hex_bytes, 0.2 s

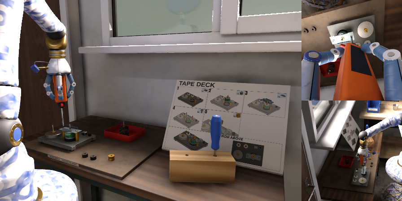R -359 164 885, -1 100 2, -32 -2 95, 39, tips 0 -24 144, 30 13 145, -22 15 145. Base. Camera 377, 0 20 98, 100 1 0

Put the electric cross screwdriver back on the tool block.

8048037EE7FE800727D3A800800800800800800800800800800800800
